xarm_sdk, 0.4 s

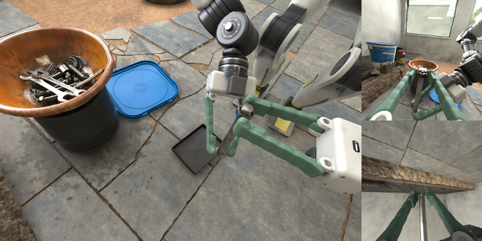R 588 -51 388, 70 44 -56, -58 81 -9, 23. L 586 -41 520, 23 -97 0, -97 -23 -4, 36. Camera 792 -38 747, -47 -29 -83, -62 78 8
right.set_servo_cartesian([587.9, -50.5, 387.5, -170.6, 55.1, -136.7])
right.set_gripper_position(157)
left.set_servo_cartesian([586.1, -41.5, 520.4, -86.4, -87.7, -170.0])
left.set_gripper_position(244)

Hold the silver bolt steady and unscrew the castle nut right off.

right.set_servo_cartesian([587.7, -51.0, 388.2, -170.6, 55.2, -136.7])
right.set_gripper_position(0)
left.set_servo_cartesian([586.8, -42.7, 521.4, -86.1, -87.7, -169.8])
